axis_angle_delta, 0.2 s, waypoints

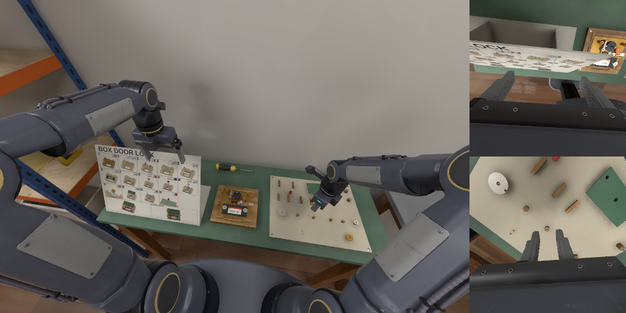R 412 -262 950, 0 0 -100, 78 -63 0, 27. L 404 299 1152, 0 0 -100, 0 -100 0, 110. Base. Camera 51 12 1590, 66 10 -74, 14 -99 0

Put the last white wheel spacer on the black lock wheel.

right position: -0.4 -5.5 0.0; rotation: 0.00 0.01 -1.00 6.5
left position: 0.0 0.0 0.0; rotation: 0.66 -0.75 0.03 0.1
base: 0.0 0.0 0.1
